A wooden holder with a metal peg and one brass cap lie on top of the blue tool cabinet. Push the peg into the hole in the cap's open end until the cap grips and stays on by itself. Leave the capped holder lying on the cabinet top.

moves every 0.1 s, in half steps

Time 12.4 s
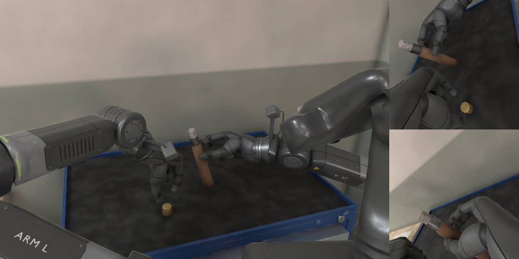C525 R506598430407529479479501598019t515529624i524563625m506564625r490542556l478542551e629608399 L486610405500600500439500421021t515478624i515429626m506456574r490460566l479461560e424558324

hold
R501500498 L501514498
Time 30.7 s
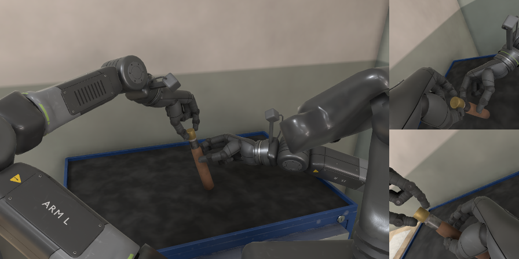C525 R506600430407529479479501598019t516530624i524564625m506564625r490543556l478542551e629609398 L498582428530595508444524420012t515470624i515431625m506456567r491460560l478460554e431552339

Li500501500
Lt500504500i500501500m500500503r500500502l500500502
Lm500500505l501501503
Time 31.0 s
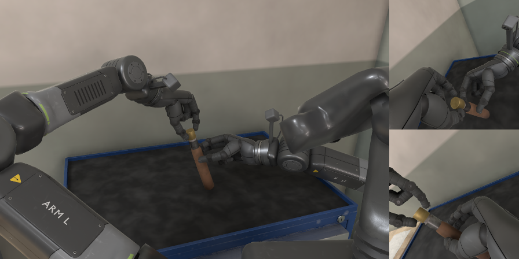C525 R506600430407529479479501598019t516530624i524564625m506564625r490543556l478542551e629609398 L498582428530595508444524420014t515472624i515431625m506456567r491460560l478460554e431552339

L498488496t500507500i500497500m500500505
L494470495t500505500m500501504r500500502l501501502
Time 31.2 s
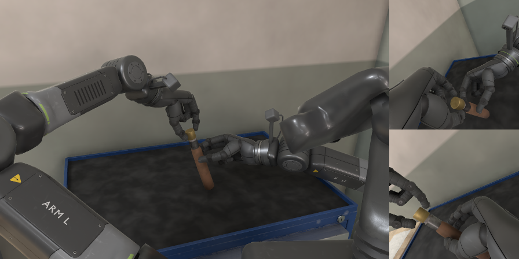C525 R506600430407529479479501598019t516530624i524564625m506564625r490543556l478542551e629609398 L498582428530595508444524420017t515475624i515430625m506456571r491460562l479461556e431552339

R498492496501500496500 L481458492500498503500m500500502l500500502
R491484492503500487500 L465458489498494506500m500500502r500500502
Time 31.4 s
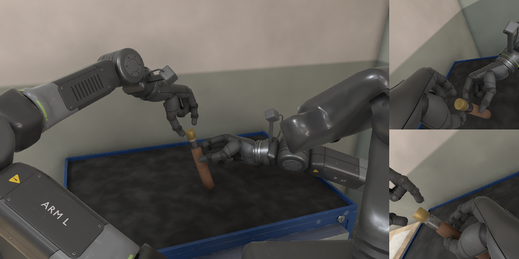C525 R506600430407530480479501598019t516530624i524564625m506564625r490543556l478542551e629609399 L496578428529595508444523420021t515478624i515428625m506457573r491460563l479461557e431551338

R483478489507498477500 L446466483495490512500r500500502
R483482486509498468500 L435474481494488516500l500500501
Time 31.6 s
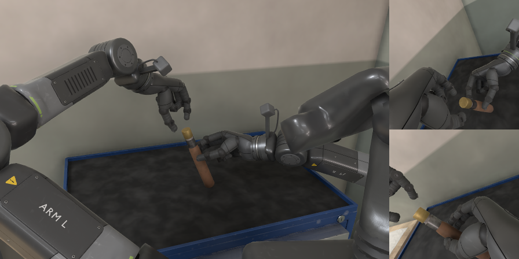C525 R504598430409537480478500598019t516530624i524564625m506564625r490543556l478542551e627603400 L490574426526596507446520418022t515478624i515428625m506457574r491460564l479461558e431550336

R486490483510498464500 L436480480494490516500r499500502l500500501
R493498481511498462500 L446484483495490512500
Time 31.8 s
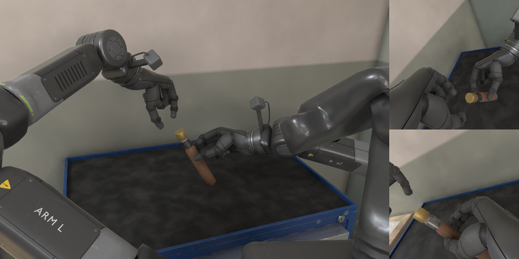C525 R502598428415549481478500597019t516530624i524564625m506564625r490543556l478542551e624596401 L483572424520598506449516416022t515479624i515428625m506457574r490460565l479461559e431550333

R497504479510498461500 L461488488497492510500
R501508477510498461500 L474490491
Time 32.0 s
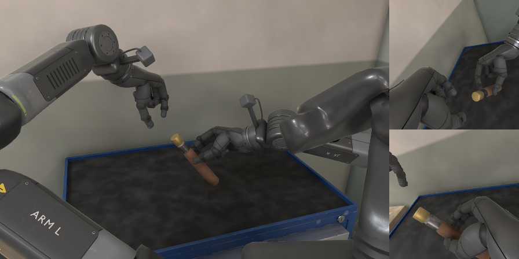C525 R502599426423561482477500597019t516530624i524564625m506564625r490543556l478542551e621590401 L478571423517598506451513414022t515479624i515428625m506457574r490460566l478461559e430550331

R504510477510498461500 L487492494498498506500
R505514478510498461500
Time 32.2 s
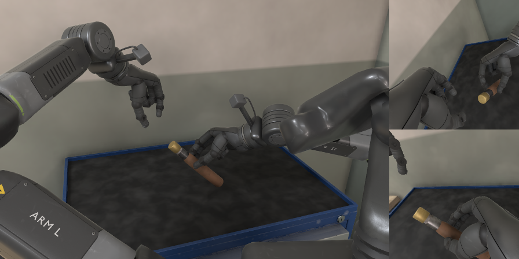C525 R502601424432572484476500597019t516530624i524564625m506564625r490543556l478542551e619584401 L476571423515599505451512413022t515479624i515428625m506457574r490460566l478461559e430549331

R508514478511500462500 L501496498
R509518477512498461500
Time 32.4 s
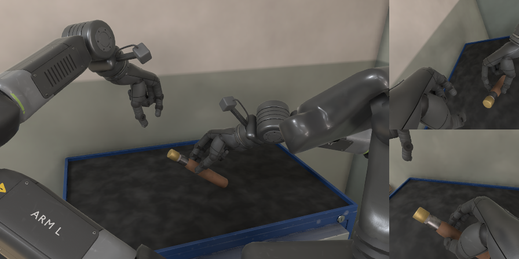C525 R503603422443581486476500597019t516530624i524564625m506564625r490543556l478542551e615579400 L476571423514599505452511413022t515479624i515428625m506457574r490460566l478461559e431549331

R509520477511498459500
R510522479510498461500
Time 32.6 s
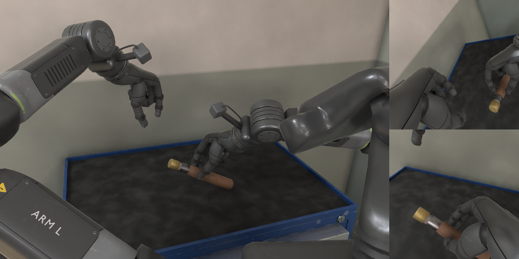C525 R505606420455589489475499597019t516530624i524564625m506564625r490543556l478542551e612575400 L476571423514599505452511413022t515479624i515428625m506457574r490460566l478461559e431549331

R510524479508498462500
R508528481511498462500
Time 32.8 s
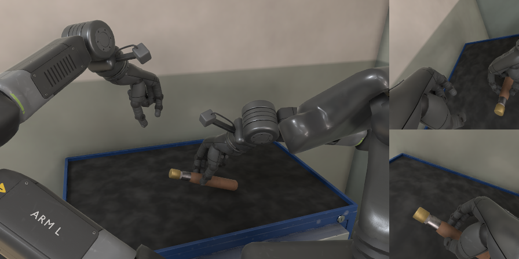C525 R506609418467594492474500597019t516530624i524564625m506564625r490543556l478542551e608571399 L476571423514599505451511413022t515479624i515428625m506457574r490460566l478461559e431549331

R509530484510500464500
R506526487507500470500
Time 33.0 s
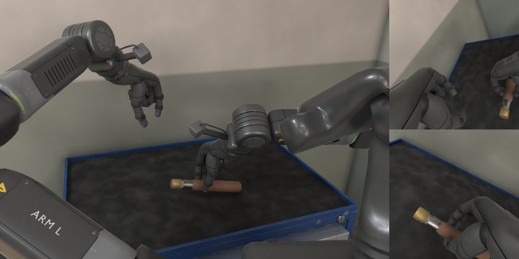C525 R507612417480598495474499597019t516530624i524564625m506564625r490543556l478542551e603569398 L476571423514599505451511413022t515479624i515428625m506457574r490460566l478461559e431549331

R502524491505498475500
R501526493507498480500
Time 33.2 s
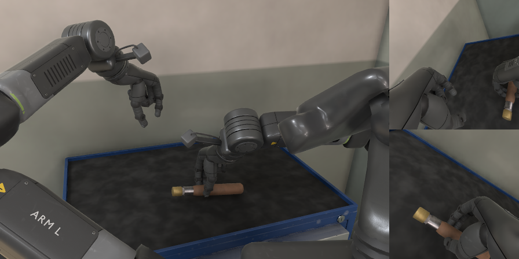C525 R507615416489599497474500596019t516530624i524564625m506564625r490543556l478542551e600567397 L476571423514599505451511413022t515479624i515428625m506457574r490460566l478461559e431549331

R501528496504500483500
R500522497503500487500
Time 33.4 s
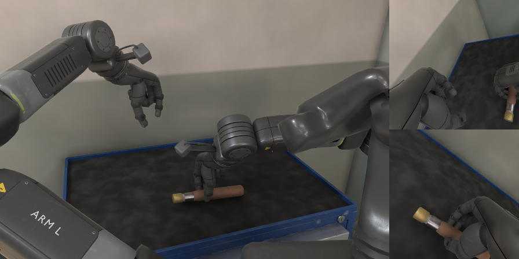C525 R508618416496600499473500596019t516530624i524564625m506564625r490543556l478542551e597567397 L476571423514599505451511413022t515479624i515428625m506457574r490460566l478461559e431549331

R500514497502500491500
hold
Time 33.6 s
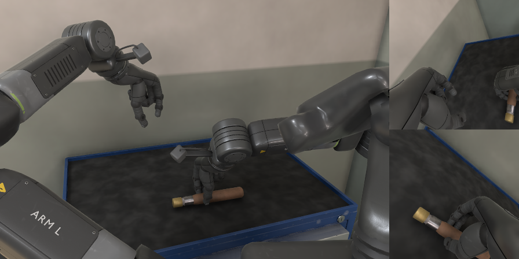C525 R507620416499600499473500596019t516530624i524564625m506564625r490543556l478542551e595567396 L476571423514599505451511413022t515479624i515428625m506457574r490460566l478461559e431549331

hold
hold
Rt501513496i500493498m499493497
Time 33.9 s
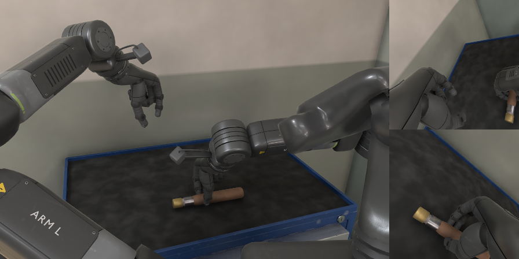C525 R507620416500600500473500596019t516530624i524564625m506564625r490543556l478542551e594567396 L476571423514599505451511413022t515479624i515428625m506457574r490460566l478461559e431549331

Rt499500500i500499500m500499500
Rt500499500i500501500m500501500
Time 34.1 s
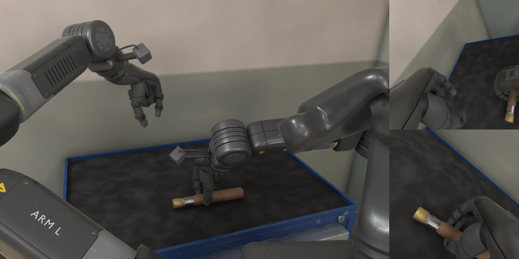C525 R507620416499600500473500596020t516529624i524564626m506564625r490543556l478542551e594567396 L476571423514599505451511413022t515479624i515428625m506457574r490460566l478461559e431549331

Rt500499500i499502500m500502500
Rt500499500i500503500m500502500
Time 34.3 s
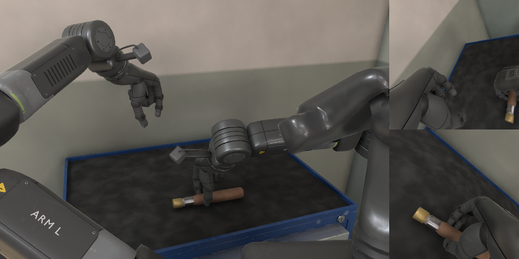C525 R507620416499600500473500596023t516528624i524566626m506566625r490543556l478542551e594567396 L476571423514599505451511413022t515479624i515428625m506457574r490460566l478461559e431549331

Rt500498500i500503500m500503500
Rt500493500i500507500m500507500r500499504l500499501
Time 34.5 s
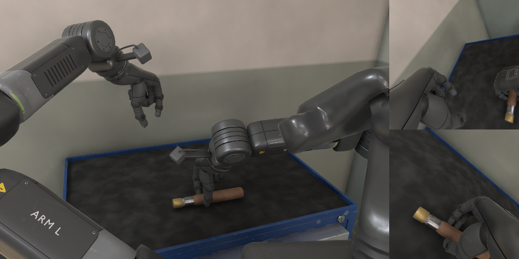C525 R507620416499600500473500596025t515527624i524568626m506567625r490543556l478542551e594567396 L476571423514599505451511413022t515479624i515428625m506457574r490460566l478461559e431549331

Rr500499503l500498505
Ri500504500m500503500r500498507l500499504
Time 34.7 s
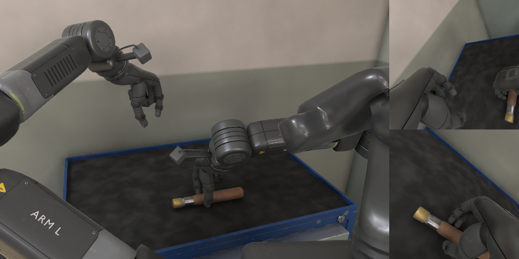C525 R507620416499600500473500596035t515522624i524572626m506572625r490542558l478540553e594567396 L476571423514599505451511413022t515479624i515428625m506457574r490460566l478461559e431549331

Rr500499504l500499503
R503488497t500496500i500504500m500504500l501500502
